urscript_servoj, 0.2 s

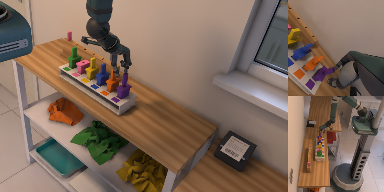R joints 10 53 127 -40 -16, 504 -76 184, 4 -18 -98, 100 4 3, 18, tips 15 24 124, 15 70 125, 6 44 73. Torso joints 936. Camera -194 -680 737, 67 46 -58, 64 -75 15
servoj([0.1818, 0.9312, 2.2183, -0.7065, -0.2799])
rq_move(206)
set_thumb([0.015, 0.024, 0.124])
set_index([0.015, 0.070, 0.125])
set_middle([0.006, 0.044, 0.073])
set_torso([0.936])

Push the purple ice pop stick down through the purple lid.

servoj([0.1837, 0.9981, 2.1789, -0.7248, -0.2818])
rq_move(205)
set_index([0.016, 0.069, 0.125])
set_middle([0.006, 0.043, 0.074])
